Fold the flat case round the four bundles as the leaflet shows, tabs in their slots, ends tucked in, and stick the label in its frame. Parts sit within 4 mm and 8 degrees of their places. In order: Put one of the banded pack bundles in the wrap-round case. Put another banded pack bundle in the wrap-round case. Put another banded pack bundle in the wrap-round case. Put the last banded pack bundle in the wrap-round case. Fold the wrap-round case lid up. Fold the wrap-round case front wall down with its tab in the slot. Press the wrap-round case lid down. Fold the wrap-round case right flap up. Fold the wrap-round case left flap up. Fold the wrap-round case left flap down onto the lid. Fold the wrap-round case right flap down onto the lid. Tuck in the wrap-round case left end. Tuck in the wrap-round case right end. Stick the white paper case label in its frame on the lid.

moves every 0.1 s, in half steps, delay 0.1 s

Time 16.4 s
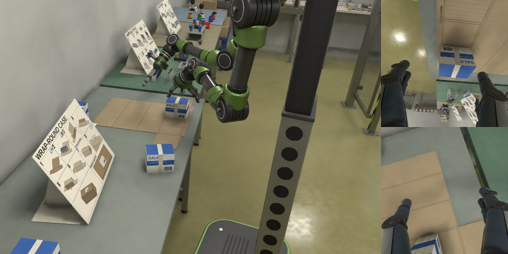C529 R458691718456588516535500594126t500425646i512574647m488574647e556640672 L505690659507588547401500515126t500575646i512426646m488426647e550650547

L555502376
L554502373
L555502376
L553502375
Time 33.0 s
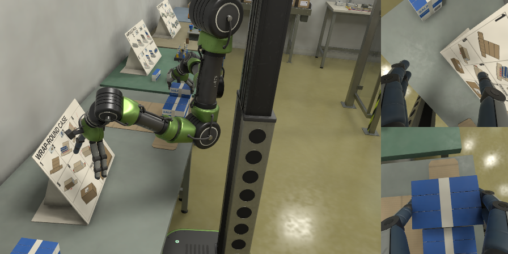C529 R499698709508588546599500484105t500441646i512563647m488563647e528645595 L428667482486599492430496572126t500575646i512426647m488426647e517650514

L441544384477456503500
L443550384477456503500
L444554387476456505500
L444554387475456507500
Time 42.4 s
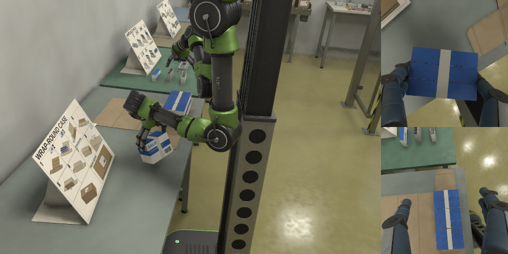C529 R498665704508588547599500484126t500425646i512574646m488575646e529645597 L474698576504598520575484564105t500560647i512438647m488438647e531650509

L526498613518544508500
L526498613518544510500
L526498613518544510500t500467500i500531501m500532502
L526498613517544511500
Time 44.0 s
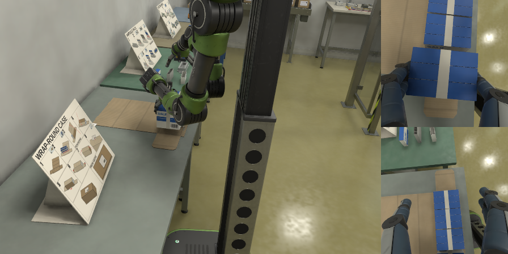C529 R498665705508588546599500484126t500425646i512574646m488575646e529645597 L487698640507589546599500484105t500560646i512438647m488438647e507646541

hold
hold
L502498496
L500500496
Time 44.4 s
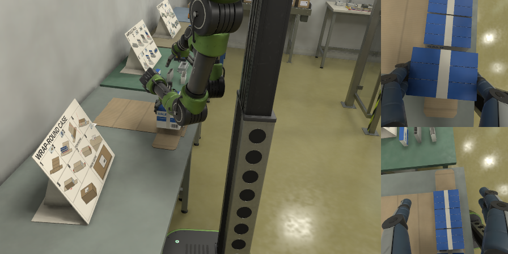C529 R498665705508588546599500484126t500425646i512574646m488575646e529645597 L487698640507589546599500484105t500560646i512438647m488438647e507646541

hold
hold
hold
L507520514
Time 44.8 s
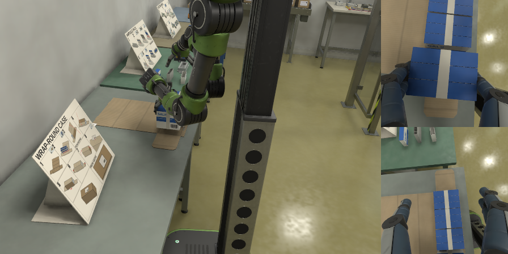C529 R498665705508588546599500484126t500425646i512574646m488575646e529645597 L487699639507589546599500484105t500560646i512438647m488438647e507646541

L514542528
L514546528
L510534517
L504524506502498501500
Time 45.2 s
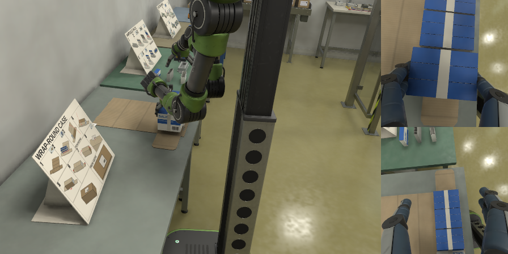C529 R498665705508588546599500484126t500425646i512574646m488575646e529645597 L489705643507589546599500484105t500560646i512438647m488438647e506645544

L503520499
L502512496
L502506496500500500500
hold
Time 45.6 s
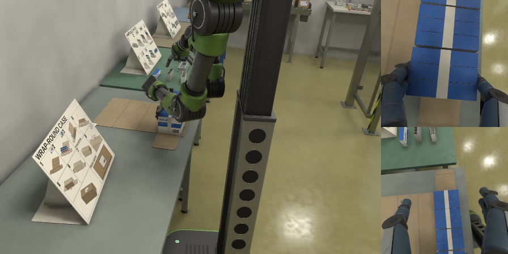C529 R498665705508588546599500484126t500425646i512574646m488575646e529645597 L489708644507588547599500485105t500560646i512438647m488438647e506645544

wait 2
Lt500472502i500528502m500527504
Lt500484503i500518503m500513503
Lt500496503i500504503m500504503
Lt500509501i500495501m500496501
Lt500513499i500489499m500490499
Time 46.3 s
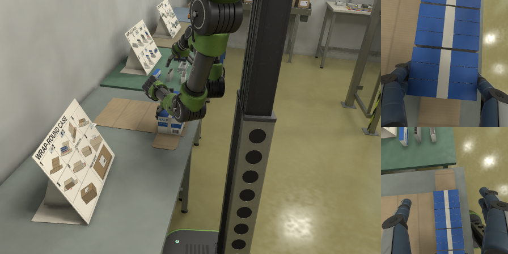C529 R499665705508588546599500484126t500425646i512574646m488575646e529645597 L489708644506588547599501485108t500562647i512437648m488436648e506645544

hold
Lm500495499
hold
hold
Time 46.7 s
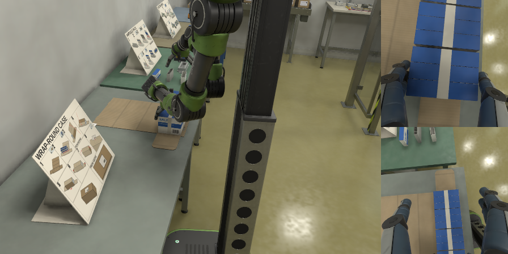C529 R498665705508588546599500484126t500425646i512574646m488575646e529645597 L489709644507588546599500485126t500575646i512427647m488426647e506645545

R458498497497488501500t500509500i500491500m500491500 L502458496t500492500i500508500m500509500
R415498496493476501500t500512500i500487500m500487500 L500416496t500488500i500511500m500512500
R381496493490466502500t500511500i500488500m500488500 L491388490500494500500t500489499i500511499m500511499
R374496486490464502500t500510500i500489500m500488500 L480384481499490497500t500490499i500510499m500510499
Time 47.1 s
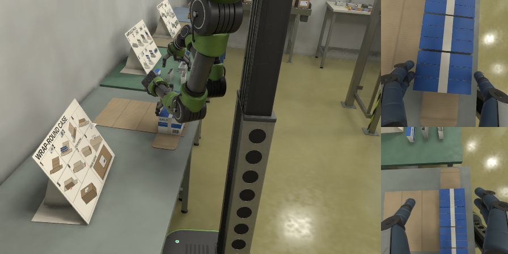C529 R490665704504589545600500492112t500435646i512563647m488564647e530646600 L489700644507588546599500485113t500566646i512436647m488436647e506645544

R376498469492464503500t500511500i500488500m500488500 L464390467500484496500t500489500i500511500m500511500
R384498446492464503500t500510500i500488500m500488500 L449398457500480496500t500488500i500512500m500513500
R403496417494462504500t500510499i500488499m500488499 L442404447502480496500t500488500i500512500m500513500
R420496397493462506500t500510498i500488494m500488494 L437408443502480496500t500489496i500512495m500512495
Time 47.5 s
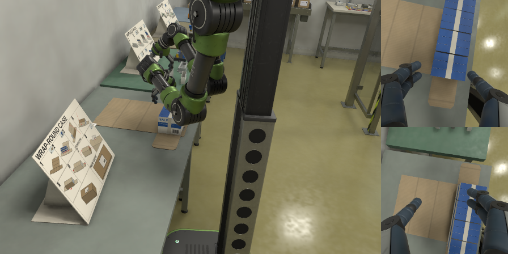C529 R466665697493591540599501516082t500448646i512547646m488548646e532649612 L481680637504588547600498496082t500550646i512452647m488452646e506646539

R439496383495462507500t500511494i500488489m500488489 L435412442502480496500t500488491i500512490m500512489
R451498384495464507500t500513488i500488486m500487486 L438418446502480496500t500486485i500513485m500513485
R471500416496474505500t500513486i500490490m500490490 L457442462501486498500t500488488i500511489m500511489
R486500455t500511490i500497495m500497495 L478470480t500497499i500500499m500501500
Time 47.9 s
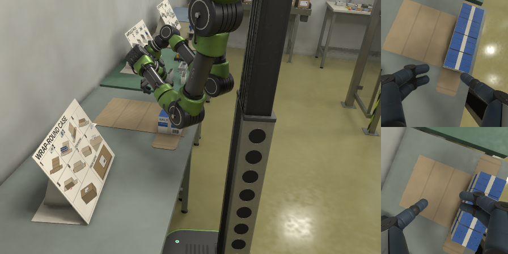C529 R457665680484592536594504534053t500463637i512532634m488532634e538648610 L471667629501588548600496506051t500535634i512467634m488468634e504647537

Rt500503495i500498498m500498498 Lt500492497i500505498m500505498
Rt500502498i500498499m500498499 Lt500498497i500502498m500502498
Ri500497499m500497499 Lm500502497
R503498497t500503498i500496499m500496499 L503498499t500499499i500502499m500502499
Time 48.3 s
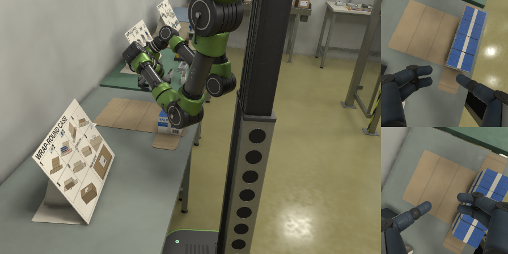C529 R456665677481592534593505537041t500470629i512528630m488528630e541647609 L469665628500588548600496508041t500529629i512471631m488472631e503646537

Rt500502500i500499500m500499500 Lt500499500i500501500m500501500
Rt500501501i500501501m500501501 Lm500501500
R502496494 L503498497t500501500m500499500
R502496494i500501500
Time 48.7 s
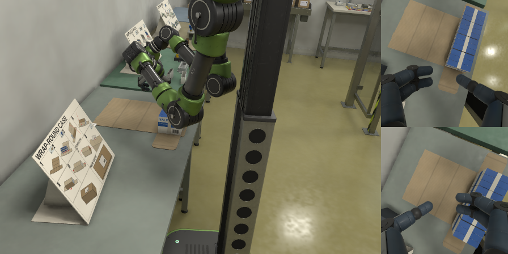C529 R456665677481592534593505537039t500471630i512528631m488528631e541647609 L469665628500588548600496508039t500529629i512472631m488473631e503646537

hold
hold
hold
B498497499
B494491498
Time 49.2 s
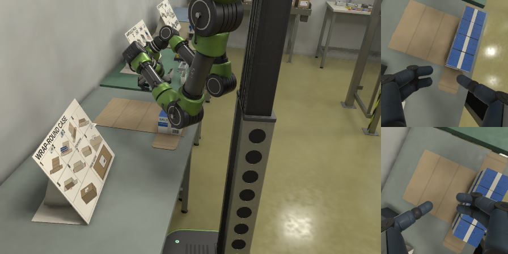C529 R456665676481592534593505537039t500471630i512528630m488528631e541647610 L469665628500588548600496508040t500529629i512472631m488472631e503646537

B489483496
B483475494
B478467492
B474461490
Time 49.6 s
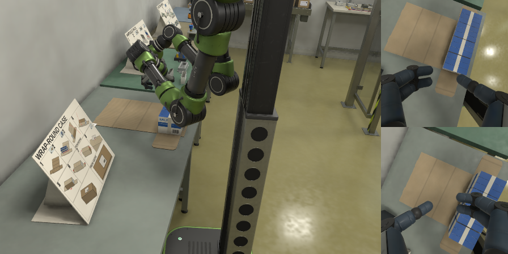C529 R463664685482592535593505536039t500471630i512528630m488528631e549647619 L475665636501587549600495507040t500529629i512472631m488472631e510647548

B471456489
B468451488
B465448487
B463445486
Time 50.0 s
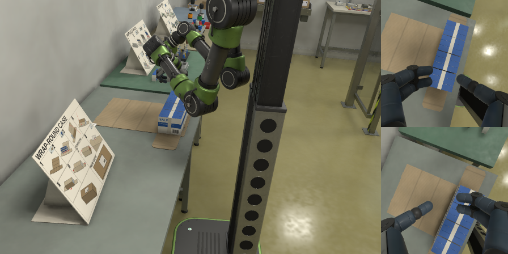C529 R479664705483592535594505533039t500471630i512528630m488528631e560647634 L490665656502588548600496504040t500529629i512472631m488472631e520647564

B462444486
L504498500 B462443486
B462443486
B463445486
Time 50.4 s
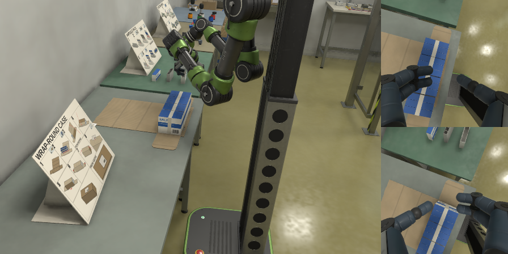C529 R505665735485592536596505528039t500471630i512528630m488528631e585647663 L513665685504588548600496499040t500529629i512472631m488472631e541647595

B465448487
B468452488
B471457490
B475463491
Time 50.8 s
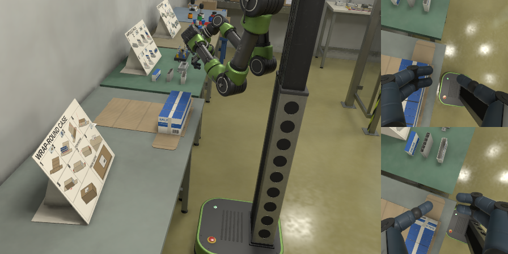C529 R527665758486592536597505525039t500471630i512528630m488528631e604647682 L533665708506588548600496495040t500529629i512472631m488472631e556647615

B480469492
B484475494
B489483496
B494491498
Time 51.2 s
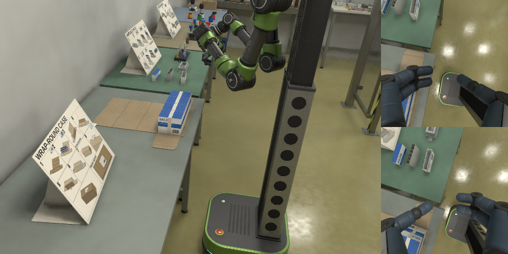C529 R539665771487592536597505523039t500471630i512528630m488528631e613647692 L545665721507588547600496493040t500529629i512472631m488472631e565647626

hold
hold
hold
hold
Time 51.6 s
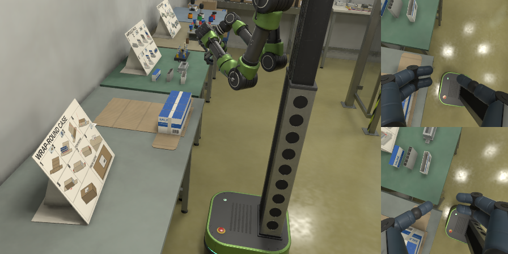C529 R540664772487592537597505523039t500471630i512528630m488528631e614647692 L546665722507588548600496493040t500529629i512472631m488472631e566647627

hold
hold
hold
hold
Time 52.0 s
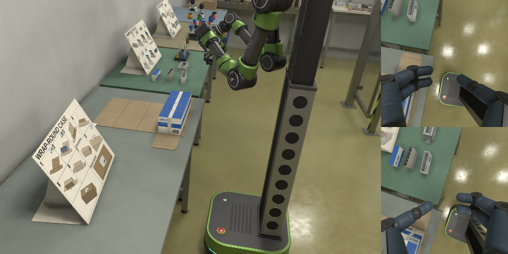C529 R540665772487592536597505523039t500471630i512528630m488528631e614647692 L546665722507588548600496493040t500529629i512472631m488472631e565646627

hold
hold
hold
hold
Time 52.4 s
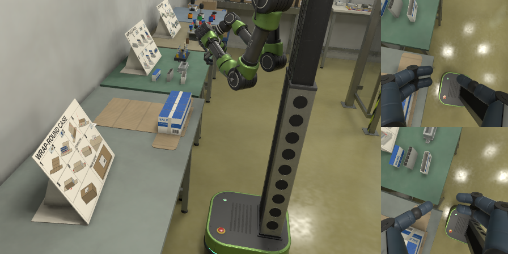C529 R540665772487592537597505523039t500471630i512528630m488528631e614647693 L546665722507588548600496493040t500529629i512472631m488472631e565646627

hold
R503506499e500508500 L503506499e500508500
R502520496e500522500 L502522496e500522500
R502538496e500538500 L502540496e500538500
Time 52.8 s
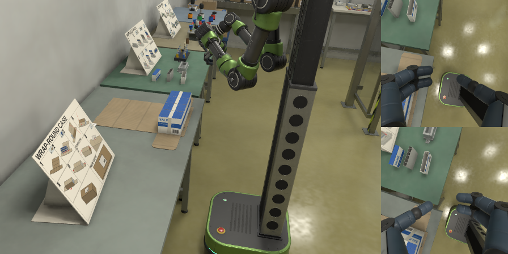C529 R540666772487592537597505523039t500471630i512528630m488528631e614648693 L546666722507588548600496493040t500529629i512472631m488472631e565648627

R502554496e502548496 L502554496e501550498
R503564499e504552495 L503562499e502554496
R503560499e502552496 L503560499e501554498
R503554499e500552500 L503554499e500552500
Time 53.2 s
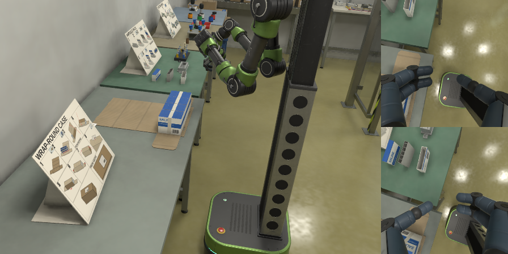C529 R540676772487592537597505523039t500471630i512528630m488528631e614656692 L546676722507588548600496493040t500529629i512472631m488472631e566656626

R501550498e500552500 L501550498e500552500
R501548498e500552500 L502550496e500552500
R502550496e500552500 L502550496e500552500
R503548497e500552500 L503550497e500552500
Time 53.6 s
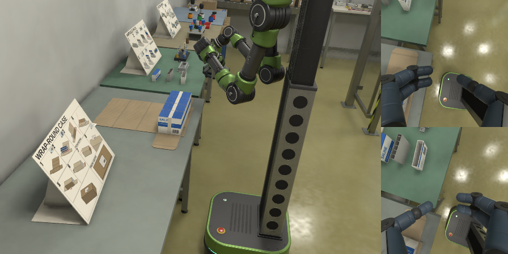C529 R540684772487592537597505523039t500471630i512528630m488528631e614663692 L546684722507588548600496493040t500529629i512472631m488472631e566663627

R503544497e499554502 L503542499e499552502
R503530499e496548505 L503530499e498544506
hold
hold
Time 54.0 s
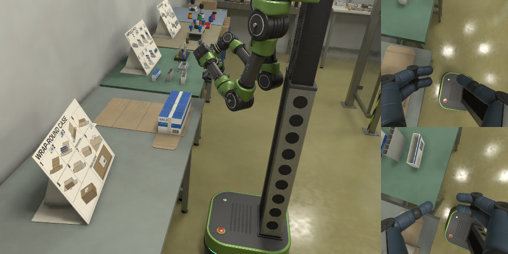C529 R540691772487592537597505523039t500471630i512528630m488528631e614672692 L546691722507588548600496493040t500529629i512472631m488472631e566672627

hold
hold
R459506478496486498500 L459500485499488497500
R417514460491472496500 L415500475496478494500
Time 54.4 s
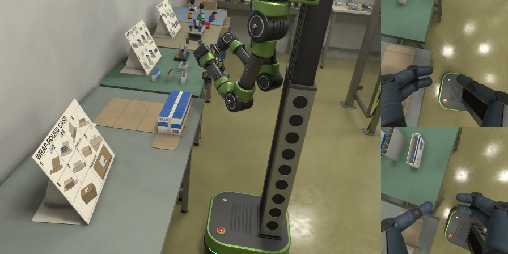C529 R539691771486592536597505524039t500471630i512528630m488528631e613674693 L544691721507588548600495494040t500529629i512472631m488472631e565673627

R384522446487462495500 L380498466494468493500
R374524444486458496500 L371500465494466493500
R373524442486458498500 L370498462494466493500
R375522442487456499500 L373500461496466494500
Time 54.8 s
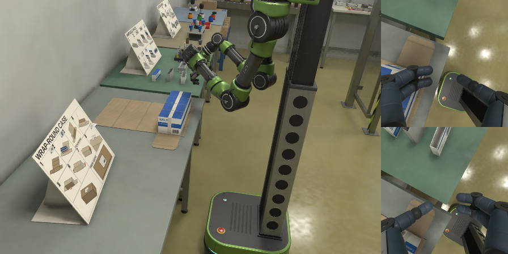C529 R521695764483595527590504543039t500471630i512528630m488528631e609676703 L526691717503589546599491511040t500529629i512472631m488472631e560672627

R377522441487456501500 L373498461496464494500
R377522441488456502500 L373498461496464494500
R375522441488456503500 L374500460496464494500
R373522442490456504500 L375504456498464495500
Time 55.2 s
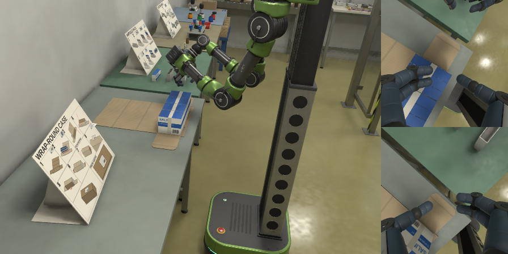C529 R497700752478596514575508566039t500471630i512528630m488528631e593677716 L501691709497590543593487534040t500529629i512472631m488472631e550669627

R373522442489456506500 L379508447498464495500
R375522442490456509500 L383514437498464495500
R375522442490458509500 L389518429498464495500
R376522443492458509500 L396524423499464497500
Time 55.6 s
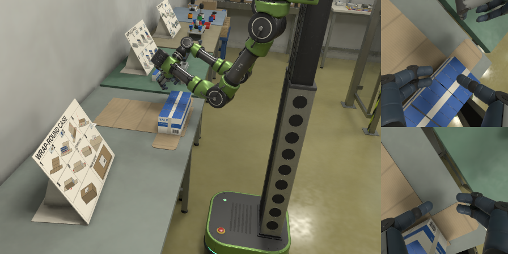C529 R475704742473596502555514582039t500471630i512528630m488528631e577674722 L480694699492591541583484553040t500529629i512472631m488472631e542667625

R375522442491458511500 L398528418499464497500
R375522442492456514500 L401530415500464496500
R374522444492458514500 L401532415502464496500
R376522445494458515500 L403530416502466496500
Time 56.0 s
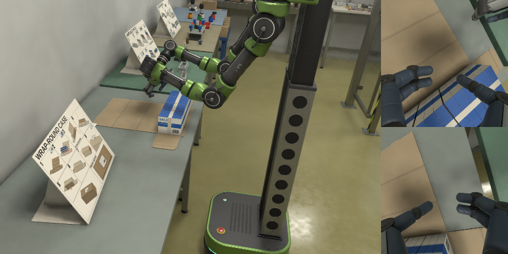C529 R453709732468594490532521592039t500471630i512528630m488528631e558667726 L462699685486591539570481569040t500529629i512472631m488472631e537666620

R379522447494460515500 L404530418501466498500
R385520449495462517500 L408528420502466496500
R417512460496472514500 L408528420503466497500
R457504479 L407528417503466497500
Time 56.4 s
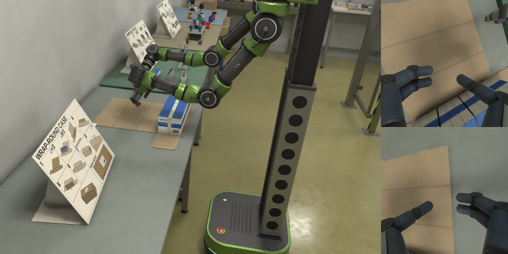C529 R433713723464591479509525596039t500471630i512528630m488528631e538653729 L445704671481591537554479581040t500529629i512472631m488472631e531663616

L405530416503464499500
L405530416503464499500
L405530416503464497500
L404530418505466498500
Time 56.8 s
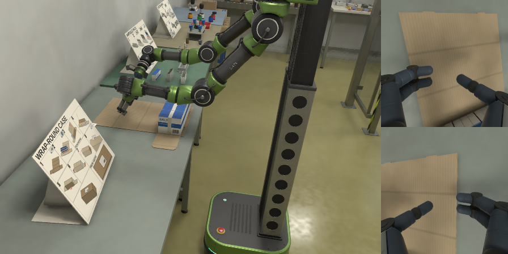C529 R431713723463590478506526596039t500471630i512528630m488528631e535651729 L428710657475591534536476590040t500529629i512472631m488472631e522657611

L429522437503474499500
L461510464
R503498499
L501496498499498502500
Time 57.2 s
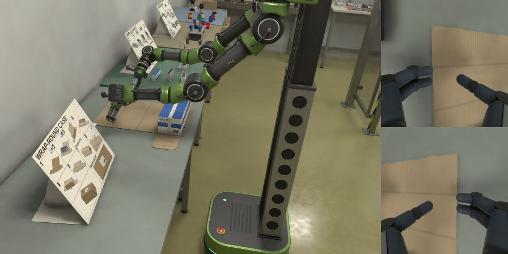C529 R431713722463590478506526596039t500471630i512528630m488528631e535651729 L419713649473591533525474593040t500529629i512472631m488472631e515652608

hold
L504498502
hold
hold
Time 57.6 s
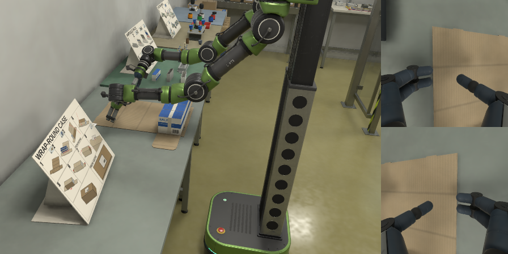C529 R431713722463590478506526596039t500471630i512528630m488528631e535651729 L419713649472590532525474593040t500529629i512472631m488472631e516652608

R502498501 L503500503
R503498503
hold
hold
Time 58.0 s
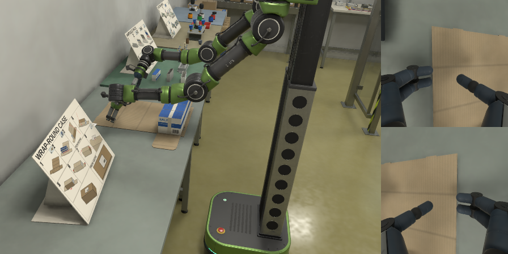C529 R431713723463590478506526596039t500471630i512528630m488528631e535651730 L419713649472590532525474593040t500529629i512472631m488472631e516652609

R503498499
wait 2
R504538500 L503538497
R505574498 L505572493502500501500
R505578498 L504576495
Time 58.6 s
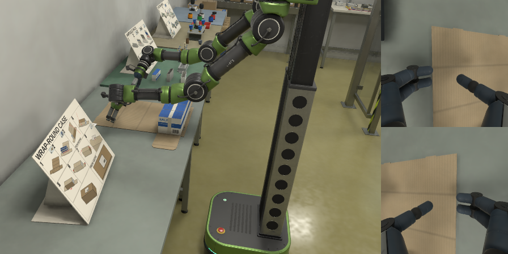C529 R431714723463590478506526596039t500471630i512528630m488528631e535651730 L419714649472590532525474593040t500529629i512472631m488472631e515652609

R504550495 L504550500
R504522491 L503522508
R504506484 L507506514
R503500477 L510500522
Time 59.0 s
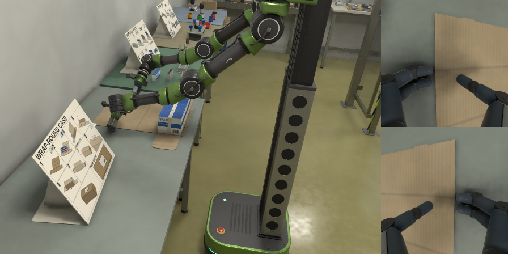C529 R431725722463590478506526596039t500471630i512528630m488528630e531646731 L419725649472590533525474593040t500529629i512472631m488472630e512648609

R501500472 L511500526
R499496476 L508496521
R501492483499498502500 L507492514502500501500m500503501
R505476487497498512500m500494500 L508474508504500510500m500506501
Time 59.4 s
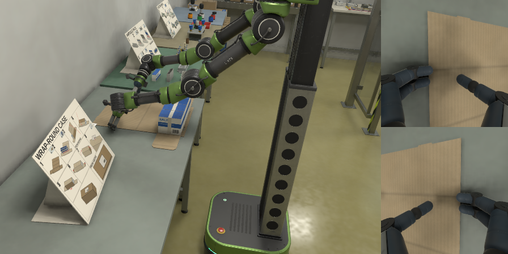C529 R431724719463591479507525597043t500471630i512528630m488535631e531647729 L420724653471590532525474593043t500529629i512472631m488466631e513649610

R510454491499498523500m500491499 L511454505508502521500m500509500
R517436492499498532500m500488498 L519436502511502531500m500511499
R524426490500496537500m500487497 L524428499514504534500m500513497
R531422489501496539500m500485496 L533422499511502540500m500514497
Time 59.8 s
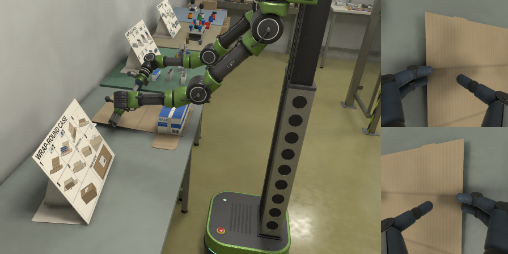C529 R431718719452585479502525597044t500471630i512528630m488536633e543659726 L421717653461585536529474592044t500529629i512472631m488464633e525660608

R538418488503498545500m500484495 L538418499512502544500m500516496
R542416487506500548500m500482495 L545416497511500546500m500517495
R549414486506500548500m500481494 L549416497510500548500m500518494
R555416484506500548500m500480493 L555418497510500548500m500519493
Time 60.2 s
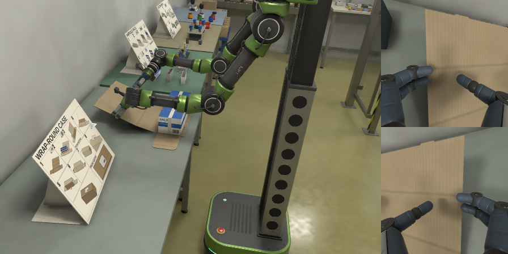C529 R437704718432571480495522597043t500471630i512528630m488535633e560668723 L426704651442570540535477591044t500529629i512472631m488465633e541669607

R560420482506498548500m500480492 L562422498510502548500m500519493
R563426479508498549500m500479492 L567428496510502548500m500520492
R570430478507498551500m500478491 L573432496510502548500
R584430477505500550500 L587432494510500548500m500521491
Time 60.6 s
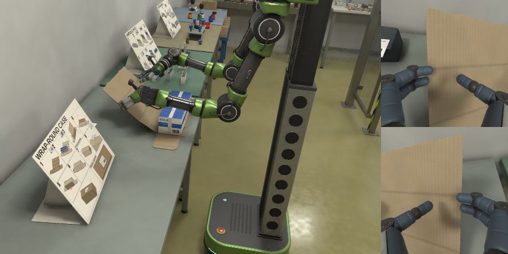C529 R445692717417553483490516598043t500471630i512528630m488534632e572673720 L434692650426552543541484590043t500529629i512472631m488466632e554674605

R600428473505500550500m500477491 L603430492510500548500m500522491
R615434470506498548500m500476490 L618434489512502549500m500523491
R622442469508498549500m500476490 L627442488512502549500m500523491
R629456468508498549500m500475489 L631456488510502548500m500524490
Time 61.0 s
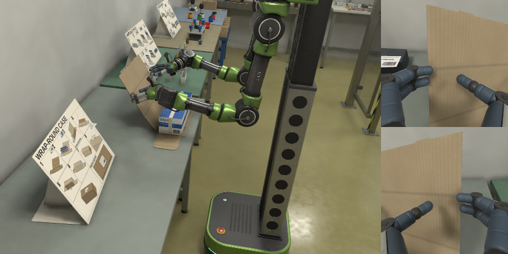C529 R462679714404524485486507599042t500471630i512528630m488533631e598677713 L451679647414524545544493589043t500529629i512472631m488467631e580677604

R626470469506498548500m500474489 L629470487509502545500
R599482472502498536500m500474489 L601484493509502536500m500525489
R554494480500498522500m500473489 Lm500526489
R486502492497498497500m500473488 L488504512503502497500
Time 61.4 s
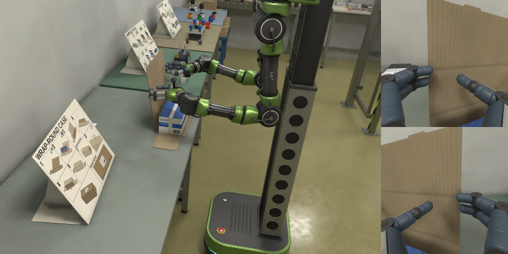C529 R481673711401501486486499599042t500471630i512528630m488533631e615675706 L470673644411500545545501589043t500529629i512472631m488468631e598675604

R426510499493496475500m500472488 L430512522498504473500m500526489
R389522505491496459500 L394524529496504459500m500527489
R379534508490496452500m500472487 L383536531494504452500m500527488
R382548507488496451500m500471487 L386548532495504450500
